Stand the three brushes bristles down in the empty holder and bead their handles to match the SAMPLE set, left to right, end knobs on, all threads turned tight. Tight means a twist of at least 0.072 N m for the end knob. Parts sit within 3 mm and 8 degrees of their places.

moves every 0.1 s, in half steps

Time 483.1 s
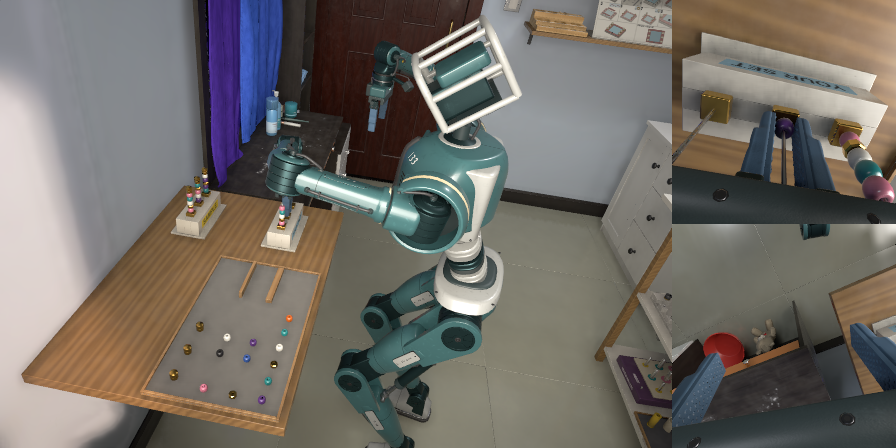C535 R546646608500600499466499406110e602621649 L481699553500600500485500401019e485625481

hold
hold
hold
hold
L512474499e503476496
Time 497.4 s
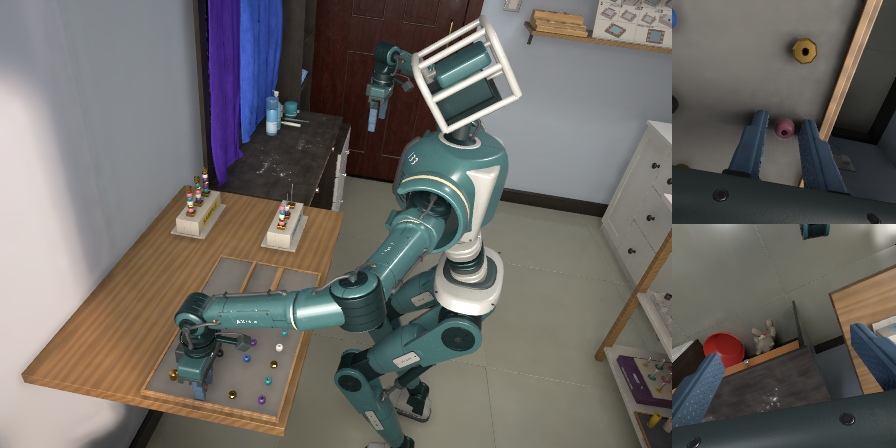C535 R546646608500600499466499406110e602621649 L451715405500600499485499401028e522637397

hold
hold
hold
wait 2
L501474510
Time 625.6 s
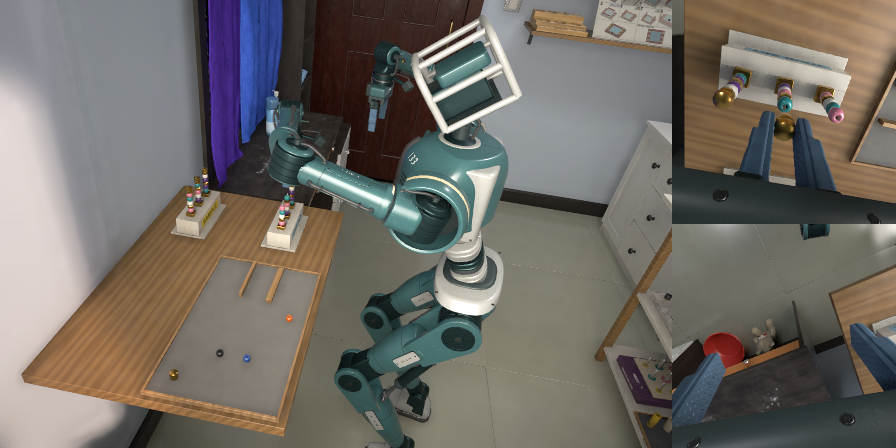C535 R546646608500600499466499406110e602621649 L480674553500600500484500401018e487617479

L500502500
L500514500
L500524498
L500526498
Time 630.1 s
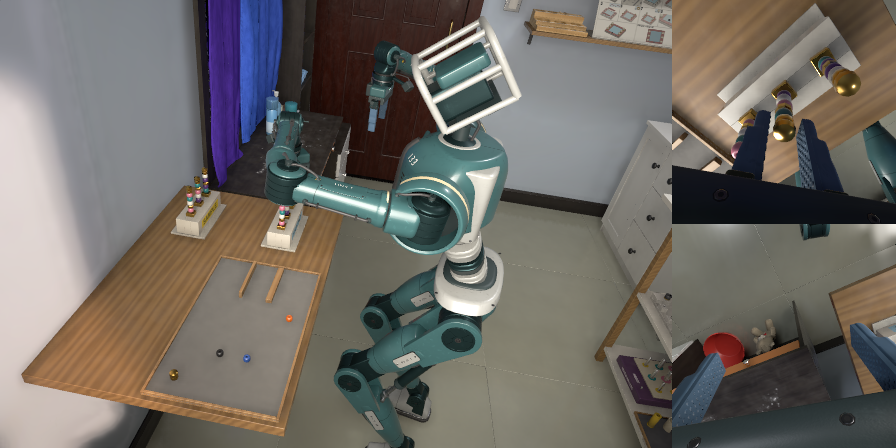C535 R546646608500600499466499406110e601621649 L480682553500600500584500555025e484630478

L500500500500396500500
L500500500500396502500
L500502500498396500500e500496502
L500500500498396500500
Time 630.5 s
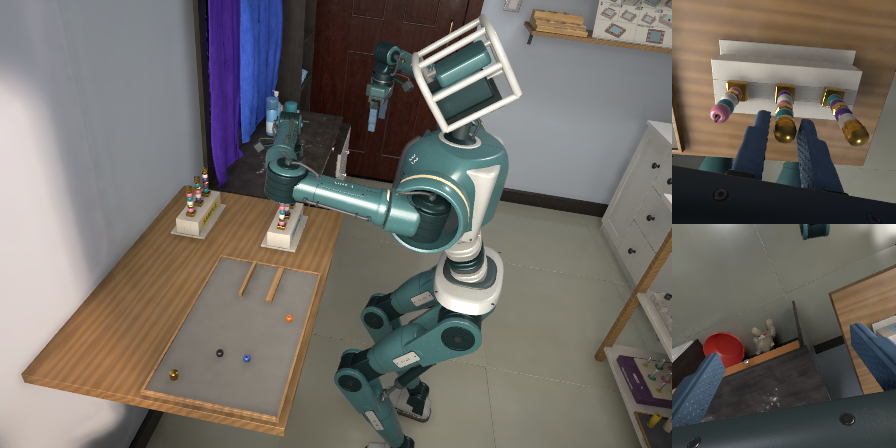C535 R546646608500600499466499406110e602620649 L480682553501600500521500598025e484628478

L500500500500396500500e501488496
L500500500500396502500
L500498500498396500500
L500500500498398500500
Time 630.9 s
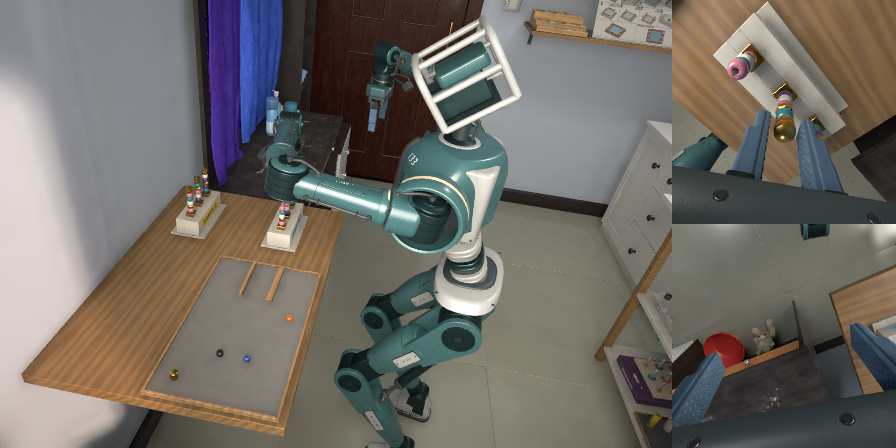C535 R546646608500600499466499406110e602621649 L480682553501600500446500584025e485627478

L500502500500396500500e500494500
L500500500500396502500
L500500500500396502500
L500500500500396500500e502490500
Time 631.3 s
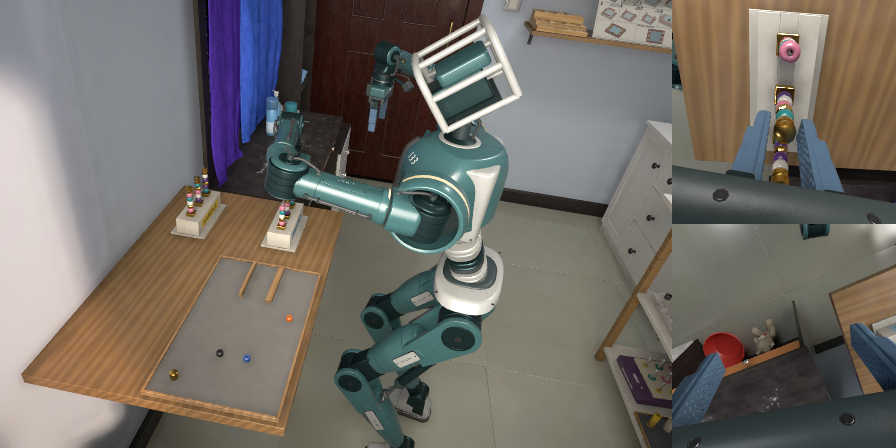C535 R546646608500600499466499406110e602620649 L480682553500600501402499521025e485626478

L500500500500396500500
L500498500498396500500
L500500500500396500500e502488500
L498500500500396500500
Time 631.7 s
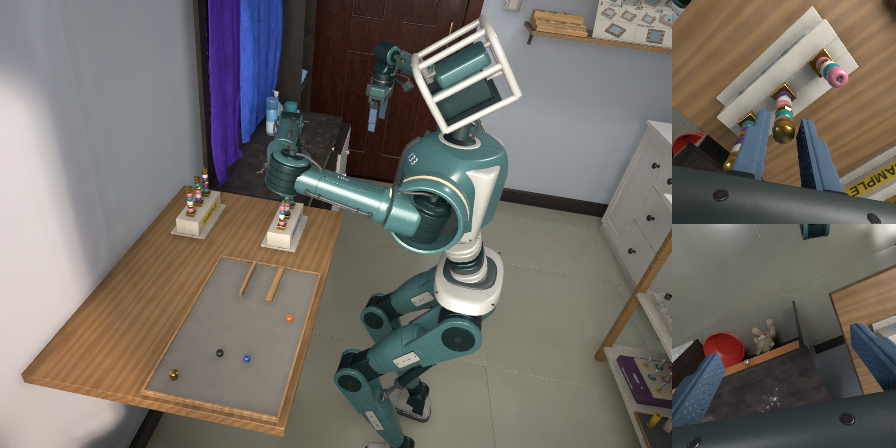C535 R546646608500600499466499406110e602621649 L480682553499600500416500446025e485623478

L500500498500396500500
L502500500500396500500
L500500500500396500500e502488502
L500500500498396500500
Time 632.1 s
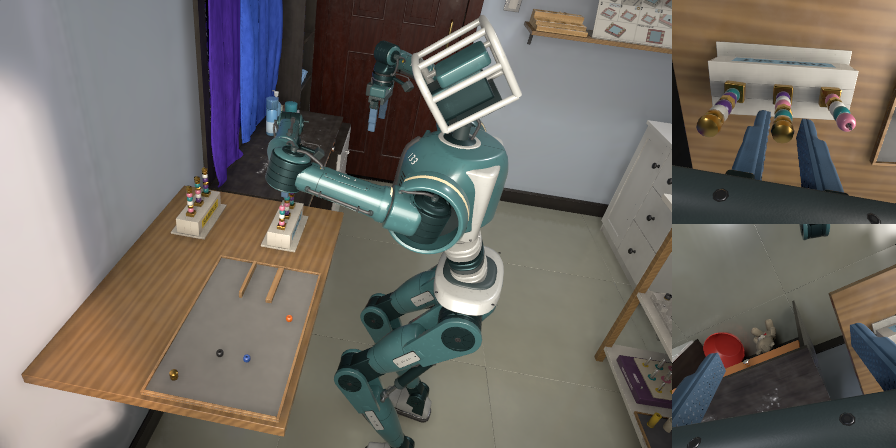C535 R546646608500600499466499406110e602621649 L480682553500600500478500402025e486621478

L500500500498398500500
L500500500500398500500e504484500
L500500500500396502500
L500500500500396502500
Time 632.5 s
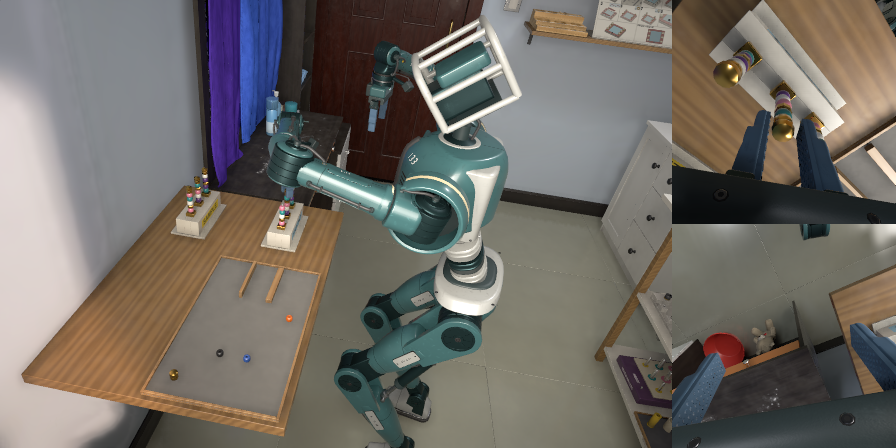C535 R546646608500600499466499406110e602621649 L480682553500600500553500415025e486618479

L500500500500396500500
L500500498500396500500e504484501
L500500500498396500500
L500500500498420500500
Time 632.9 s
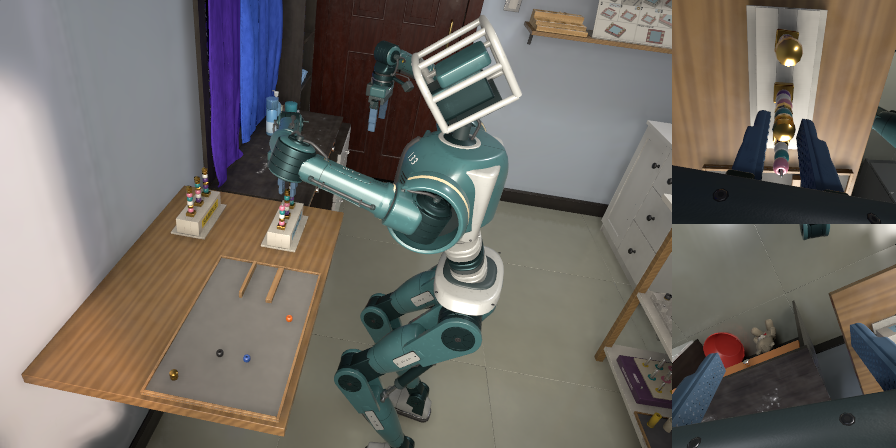C535 R546646608500600499466499406110e602621649 L480682553500600499597500475025e487616479

L500500500500460500500
hold
hold
L500500500500500500494
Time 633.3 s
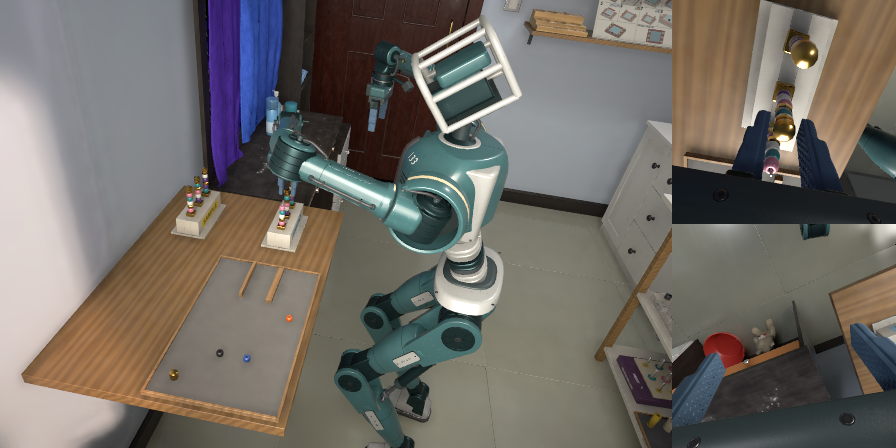C535 R546646608500600499466499406110e602621649 L480682553500600500599500485025e487615479

hold
hold
L500500500500502500494
hold
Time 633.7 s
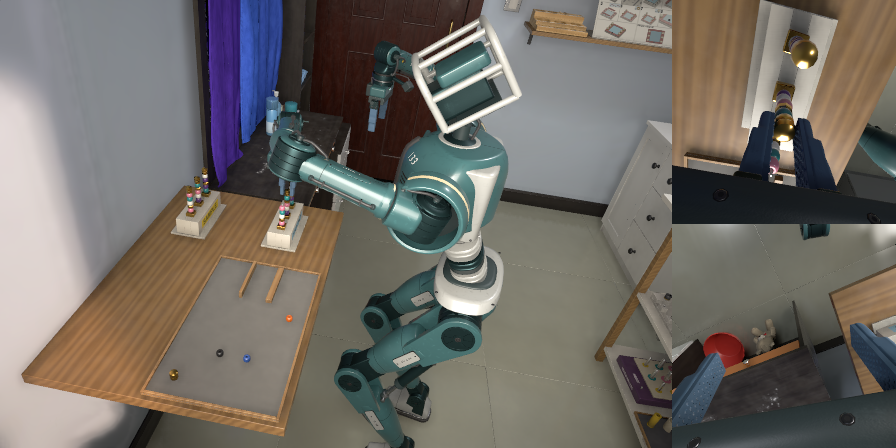C535 R546646608500600499466499406110e602621649 L480682553500600500599500484018e487615479

L500500500500500500494
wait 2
L500500500500544500500
L500500500500586500500e498508496
L498500500500602500500
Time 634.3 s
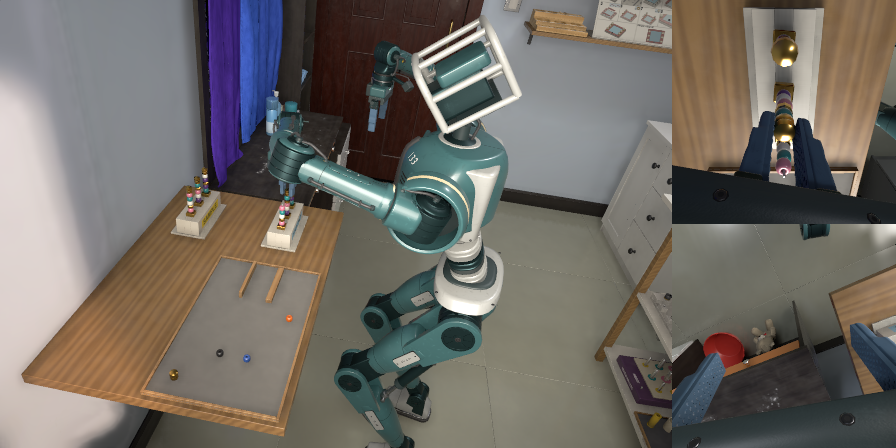C535 R546646608500600499466499406110e602621649 L480682553500600500589500455018e487616479

L498500500500604500500
L500500500500604498500e496514500
L500500500500604498500
L500500502502604498500e498510498
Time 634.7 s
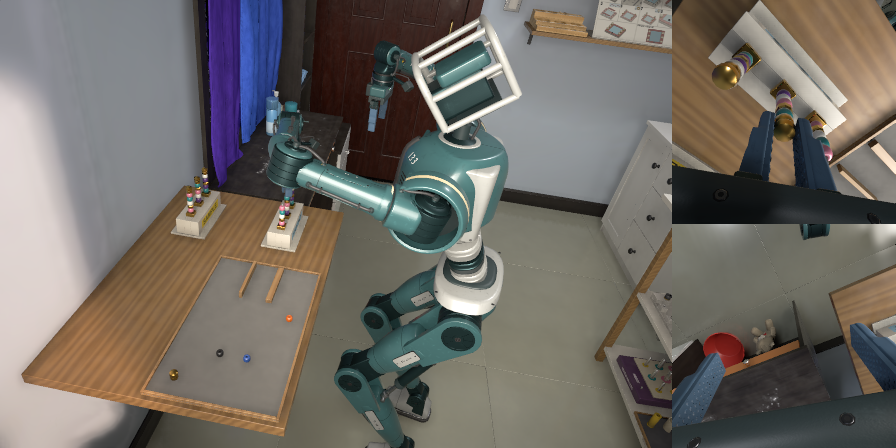C535 R546646608500600499466499406110e602620649 L480682553500600500531500405018e486620479

L500500502502604500500
L500500500500604500500
L500500500500604500500e498508500
L500500502500604500500
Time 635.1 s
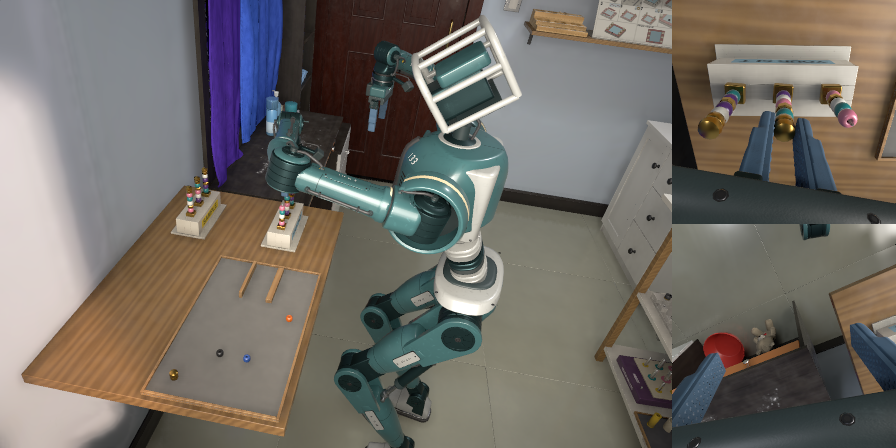C535 R546646608500600499466499406110e602621649 L480682553500600500455500411018e485622479

L500500502500604500500
L502500500500604498500e498510502
L502500500500604498500
L500500500502604498500
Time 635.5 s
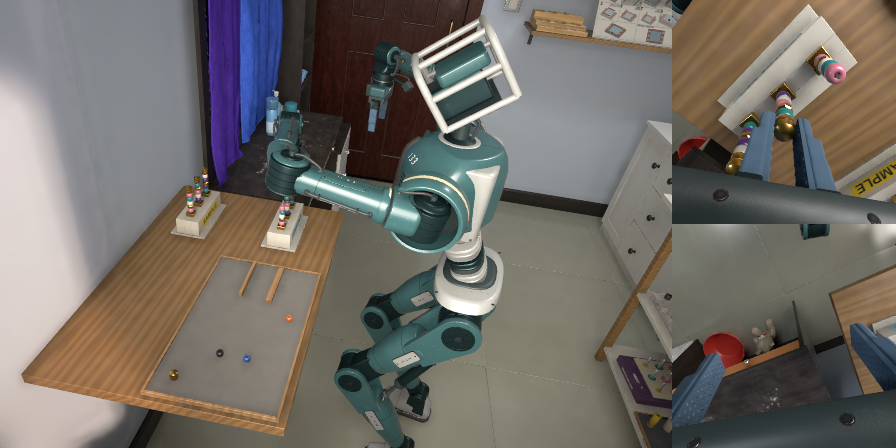C535 R546646608500600499466499406110e602621649 L480682553500600500405500468018e485624479

L500500500502604498500e498508500
L502500500500604500500
L502500500500604500500
L502500500500604498500e500504500
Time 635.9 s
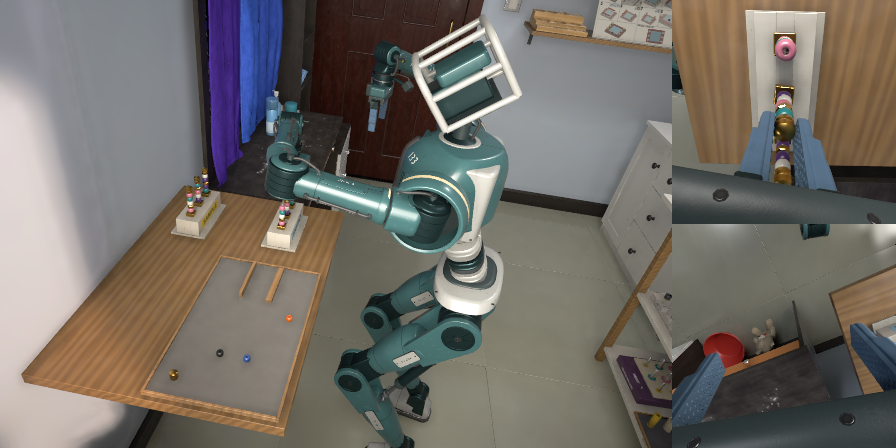C535 R546646608500600499466499406110e602620649 L480682553500600500410500544018e485626478

L500500500500604498500
L502500500500604500500
L502500500502604500500e500504496
L500500498502604498500
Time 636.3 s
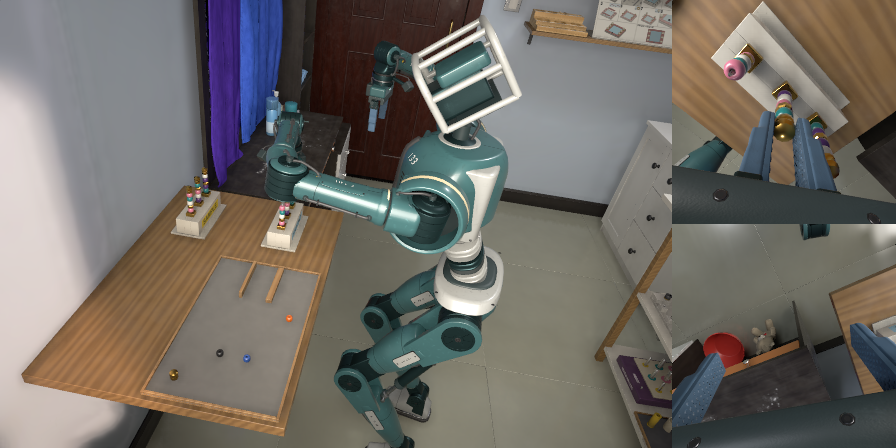C535 R546646608500600499466499406110e602621649 L481682553500600500468500595018e485627478

L500500498500604500500
L500500500500604500500
L500500500500602500500e500500498
L500500500500604500500
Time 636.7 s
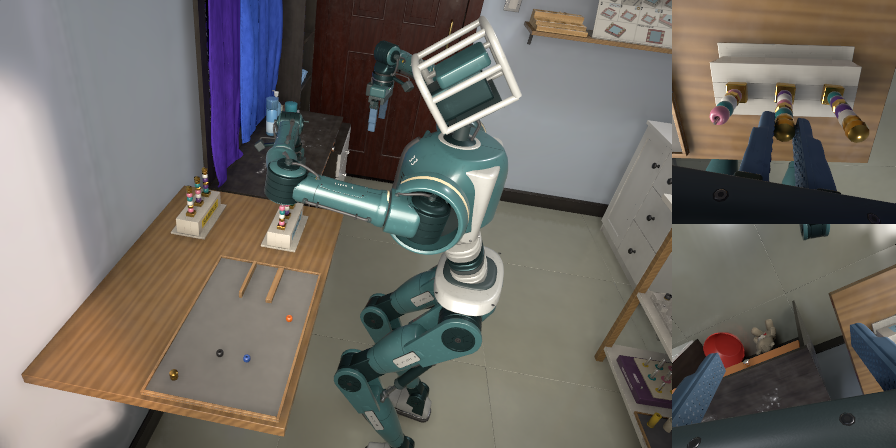C535 R546646608500600499466499406110e602621649 L481682553500600500543500590018e484629478

L500500500502604500500
L500500500502604498500
L500500498500596498500e500500500
L500500500500560500500
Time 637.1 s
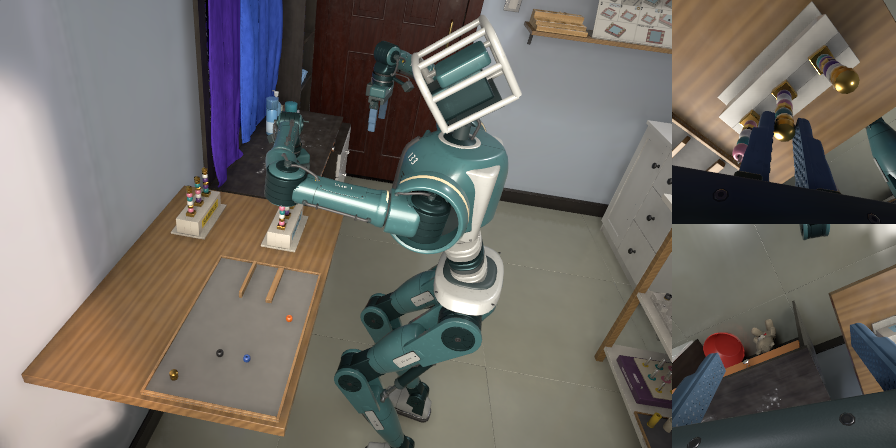C535 R546646608500600499466499406110e602621649 L480682553500600500594500535018e484630478

L500500500500522500500
hold
hold
L500498500500500500510
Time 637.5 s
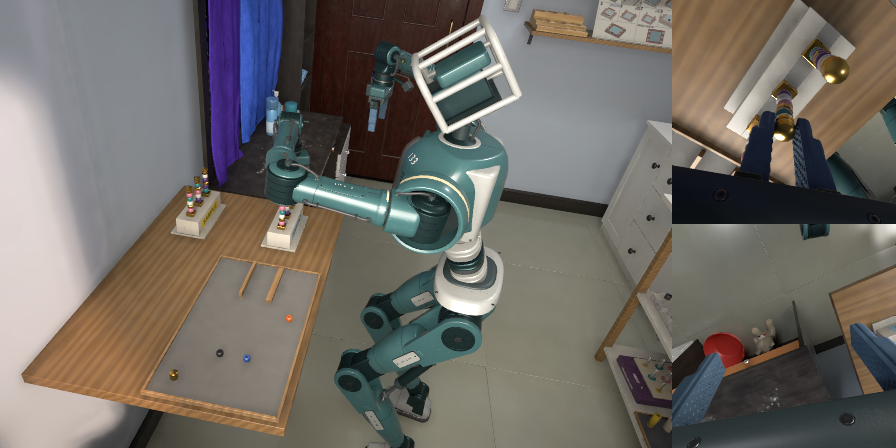C535 R546646608500600499466499406110e602621649 L480682553500600500597500526018e484629478

L500500500500500500507
hold
L500500500
L500500500500492500500
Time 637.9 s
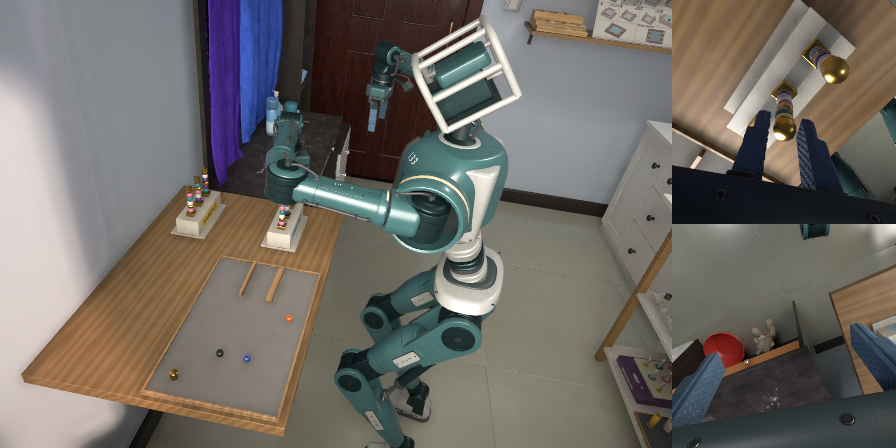C535 R546646608500600499466499406110e602621649 L480682553500600500597500526025e484629478

L500500500500456500500
L500500500500418500500
L500500500500400500500e500494502
L500500500500396500500
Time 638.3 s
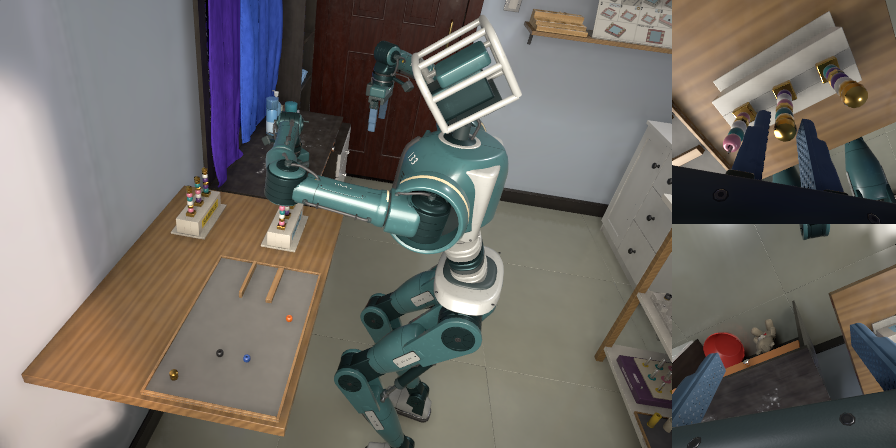C535 R546646608500600499466499406110e602621649 L480682553500600500571500570025e484629478

L500498500500396500500
L500500500498396500500e502492498
L500500500498396500500
L500500502498396502500
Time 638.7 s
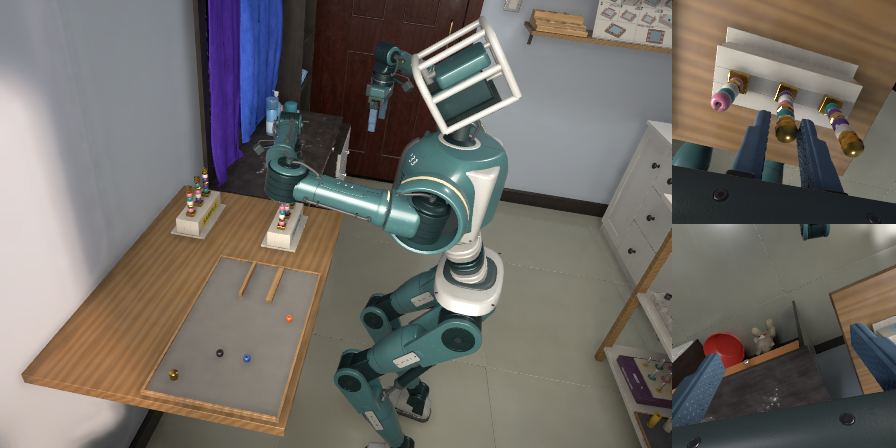C535 R546646608500600499466499406110e601621649 L480682553501600500501500600025e485628478

L500498502500396502500e500492500
L500500500500396500500
L500500498500396500500
L500502500500396500500e502488498
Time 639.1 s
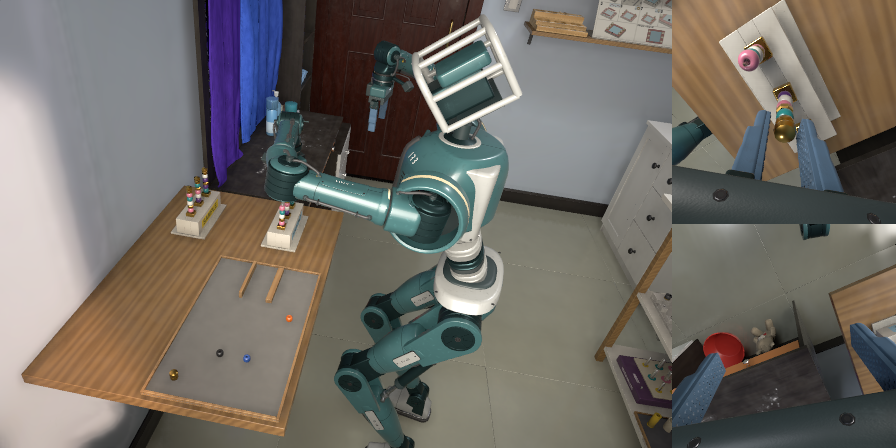C535 R546646608500600499466499406110e602620649 L480682553500600501430500572025e485627478

L500500500500396500500
L500498500498398500500
L500498500498398500500
L500500500500396500500e502488500
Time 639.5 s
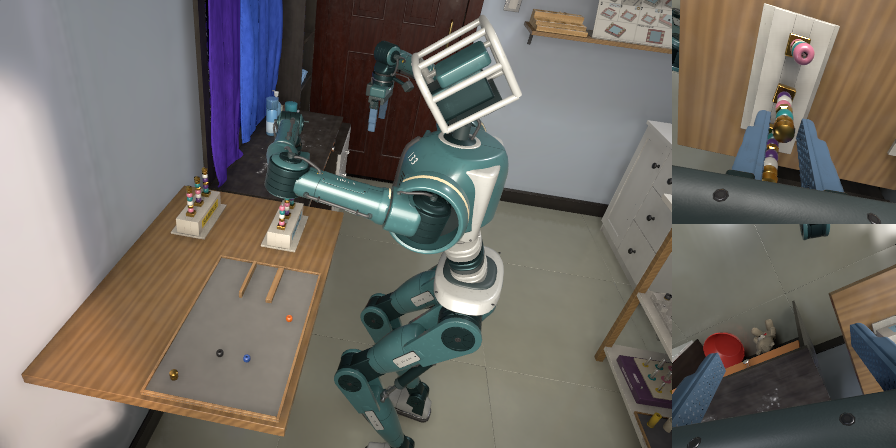C535 R546646608500600499466499406110e602621649 L480682553500600500400500502025e485625478

L500500500500396500500
L500500500500396500500
L500500500500396500500
L500500500498396500500e502488504
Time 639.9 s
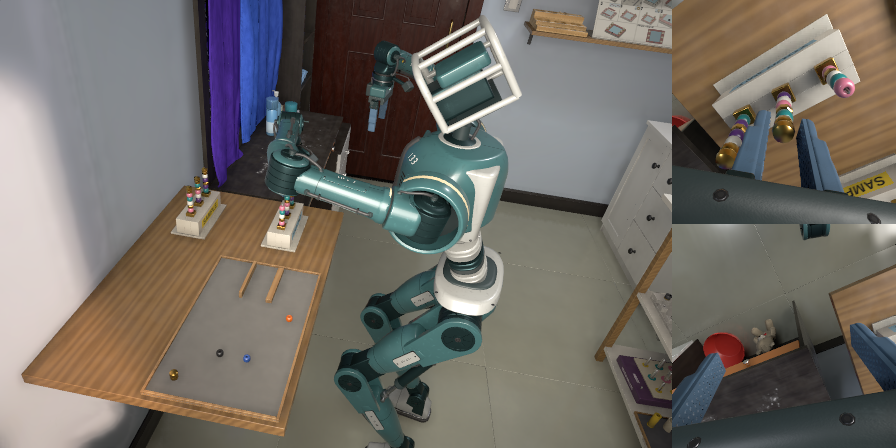C535 R546646608500600499466499406110e602621649 L480682553500600501427500431025e485623478

L500500500498396500500
L500500502500396502500
L500500500500396502500e502490502
L500500500500396500500
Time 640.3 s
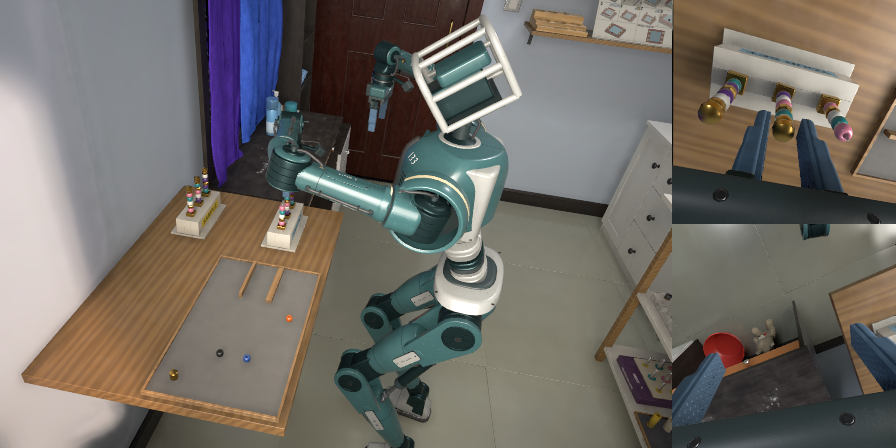C535 R546646608500600499466499406110e602621649 L480682553499600500497500400025e486621479

L500500500500396500500e504484503
L500500500500396500500
L500498500500396500500
L500500500498396500500e504486503
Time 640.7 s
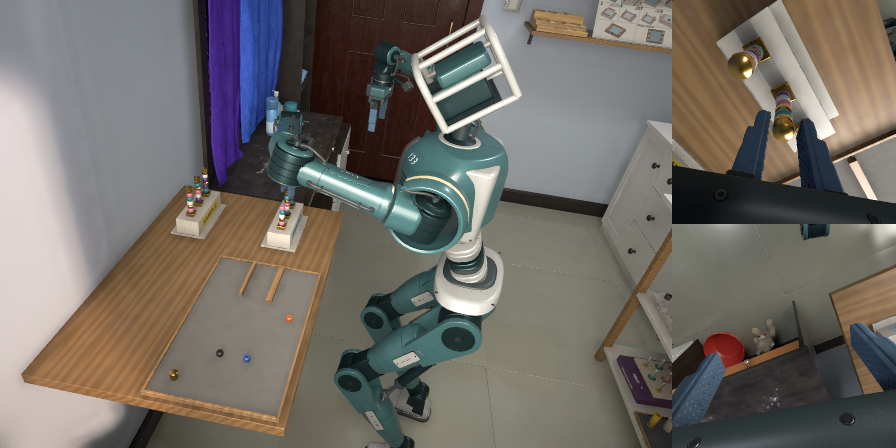C535 R546646608500600499466499406110e602621649 L480682553500600500569500427025e486618479

L500500500498396500500
L500498500500404502500
L500500500500440502500
L500500500500478500500
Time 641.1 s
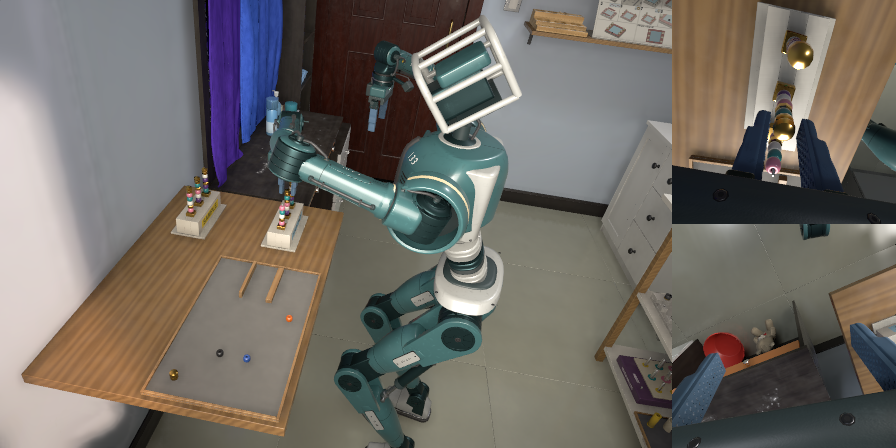C535 R546646608500600499466499406110e602621649 L480682553500600500599500483025e487616480

hold
L500500500500500500494
hold
L500500500500502500493
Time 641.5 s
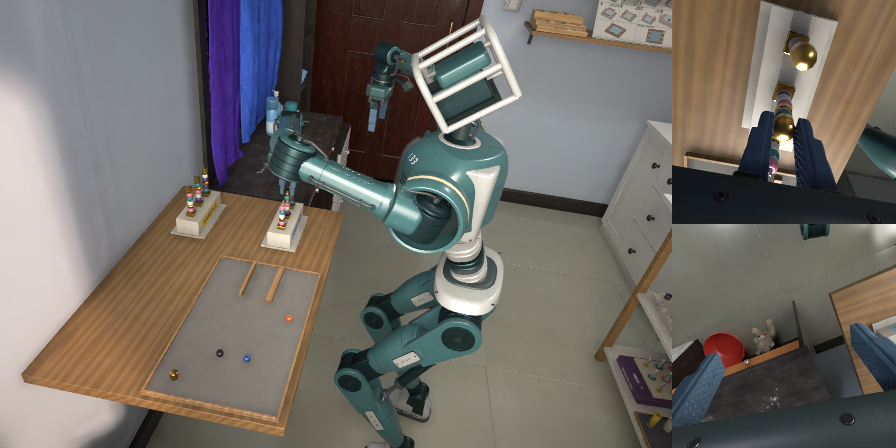C535 R546646608500600499466499406110e602621649 L480682553500600500599500485019e487616480

hold
hold
hold
L500500500500542500500e500500500
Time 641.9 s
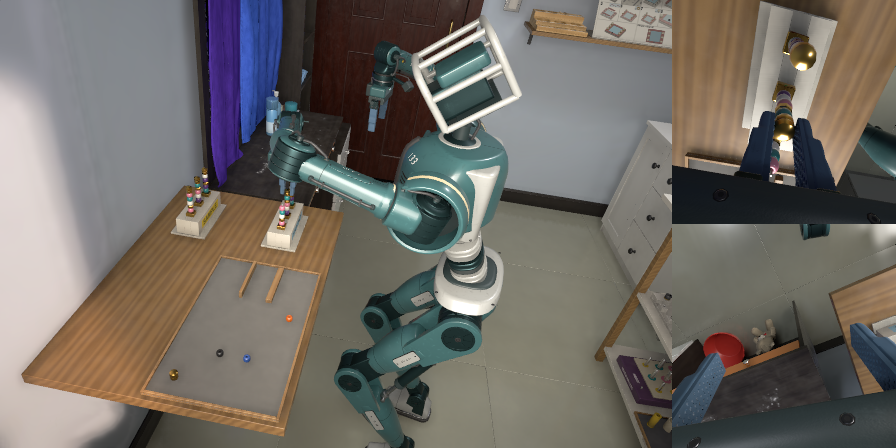C535 R546646608500600499466499406110e602621649 L480682553500600500598500481018e487616480

L500500500500586500500
L500500500500604498500
L500500500502604498500e496512497
L500500500502604498500
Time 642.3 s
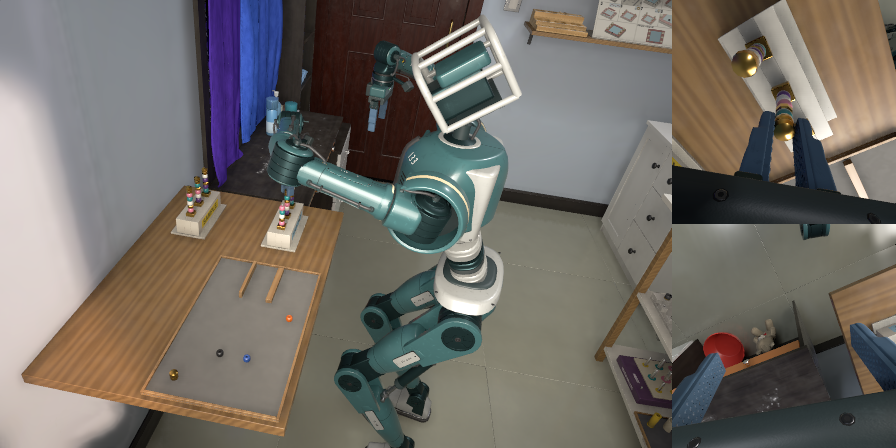C535 R546646608500600499466499406110e602621649 L480682553500600500557500418018e486618479

L500500500500604500500
L500500500500604500500
L500500500500604500500e498510500
L500500500500604500500
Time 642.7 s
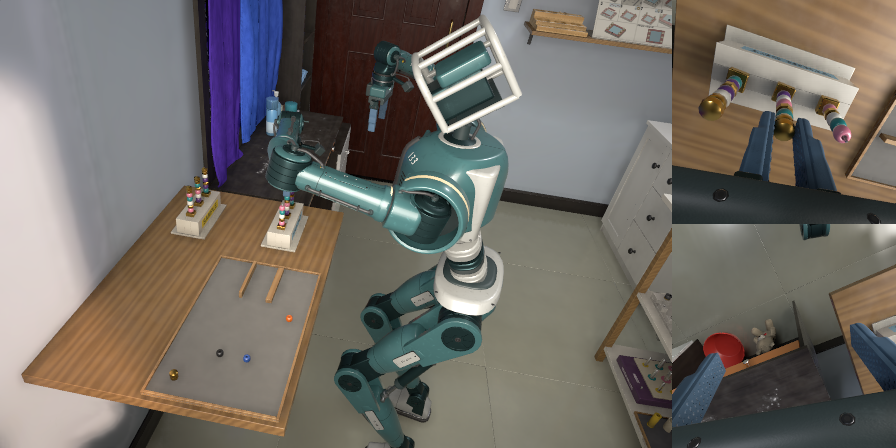C535 R546646608500600499466499406110e602621649 L480682553499600500483500401018e486621479

L500500502500604500500e500504500
L500500500500604498500
L500500500500604498500
L500500500502604498500
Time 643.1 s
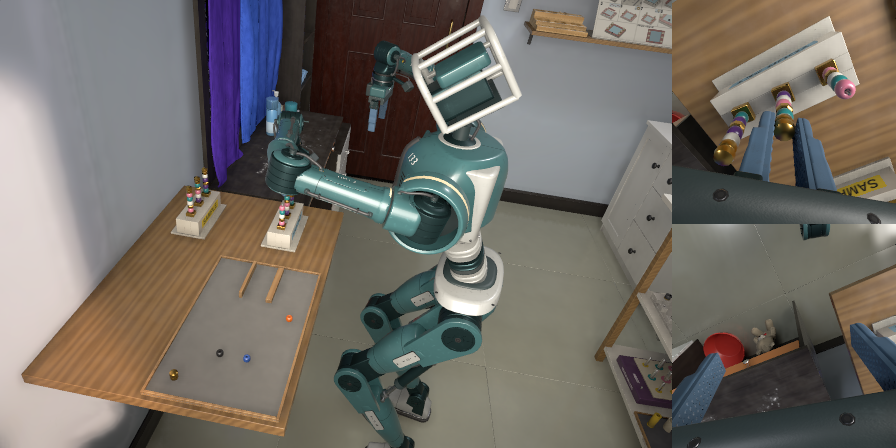C535 R546646608500600499466499406110e602621649 L480682553500600500418500442018e485623479

L502500500502604500500e498506498
L502500502500604500500
L500500502500602500500
L500500500500604498500e500504498
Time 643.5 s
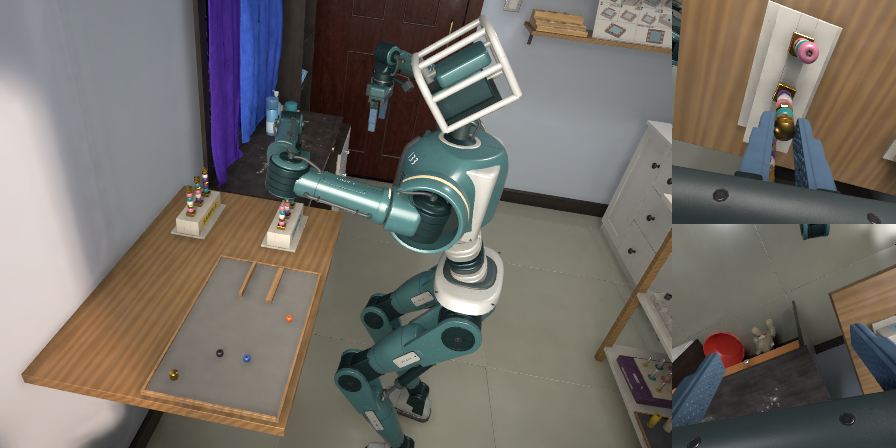C535 R546646608500600499466499406110e602621649 L480682554500600500401500516018e485625479

L500500498500604498500
L500500500500604500500
L502500500502604500500
L502500500502604498500e500502498
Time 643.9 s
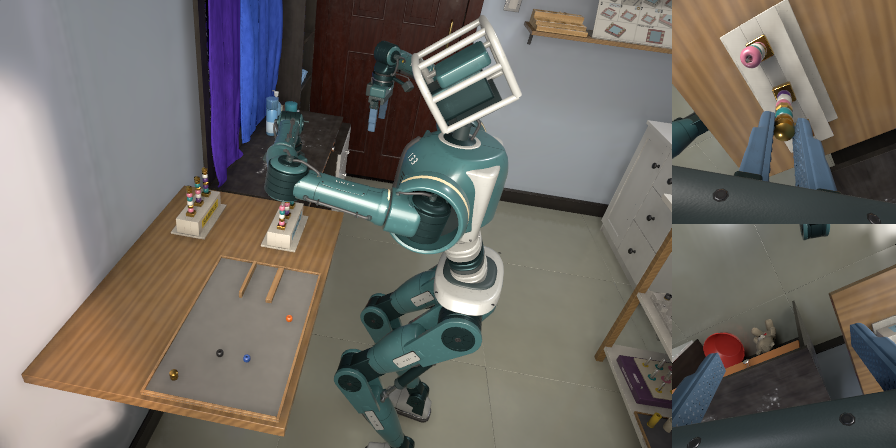C535 R546646608500600499466499406110e602621649 L481682553500600501441499581018e485627478

L500500500500604498500
L500500500500604500500
L500500500500604500500
L500500500500604500500e500502498
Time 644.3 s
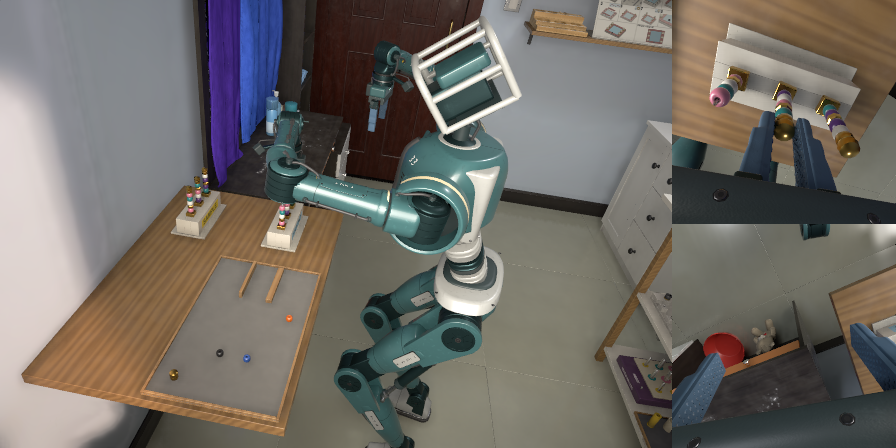C535 R546646608500600499466499406110e601621649 L481682553500600500516500599018e485628479

L500500500500604500500
L500498500502604500500
L500500500502604498500
L500500500502604498500e500500498
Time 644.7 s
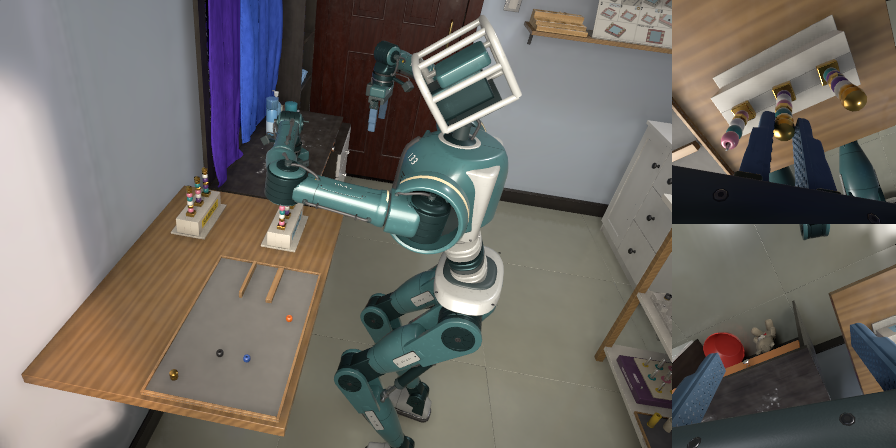C535 R546646608500600499466499406110e602621649 L480682553501600500581500559018e484630479

L500500500500596500500
L500498500500560500500
L500500500500522500500
hold
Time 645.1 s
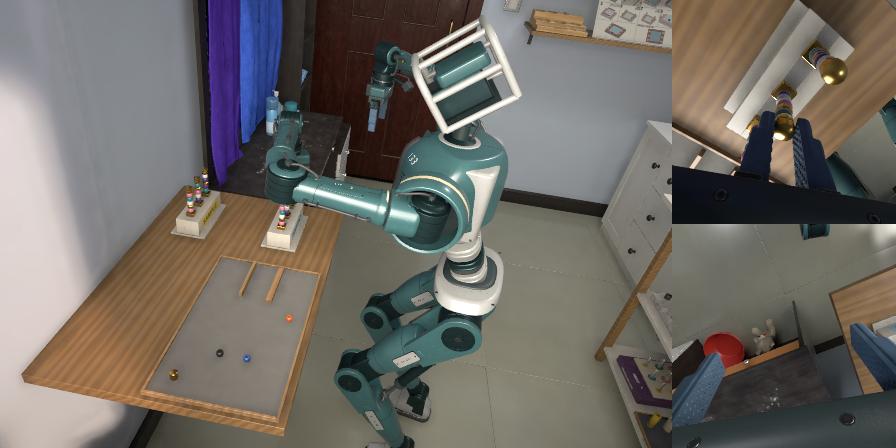C535 R546646608500600499466499406110e602621649 L480682553500600499597500526018e484629479

hold
L500500500500500500510
L500500500500500500507
hold
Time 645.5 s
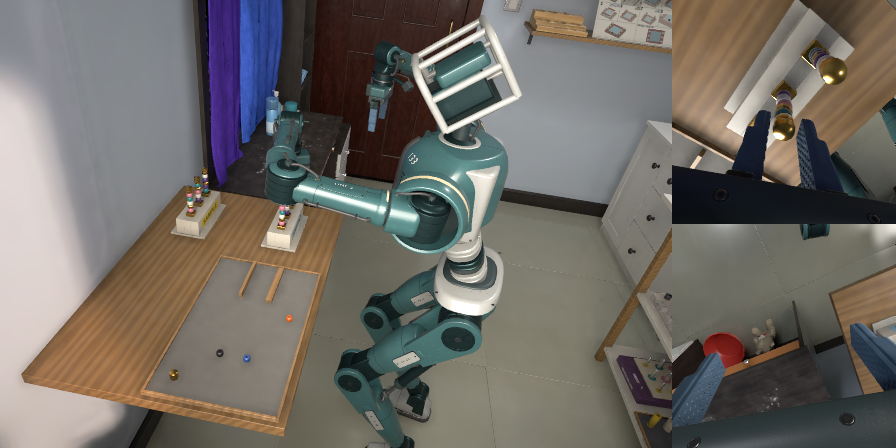C535 R546646608500600499466499406110e602621649 L480682553500600499597500526025e484630479

hold
L500500500500492500500
L500500500500456500500
L500500500500418500500
